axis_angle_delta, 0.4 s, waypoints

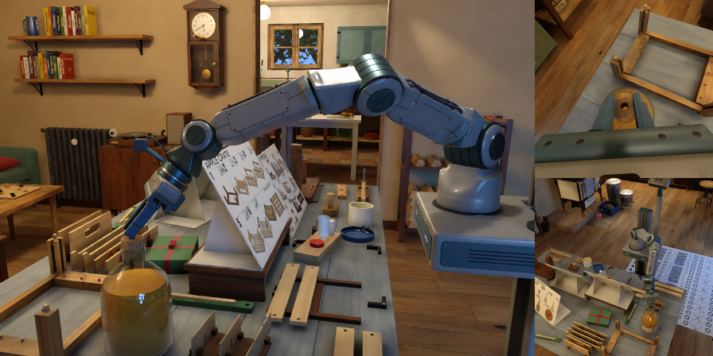R 776 403 260, 56 33 -76, 50 -86 0, 26. Camera 344 1156 563, 20 -95 -23, -98 -21 0

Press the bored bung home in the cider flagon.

position: 0.0 0.1 -1.0; rotation: -0.66 -0.23 -0.71 0.7
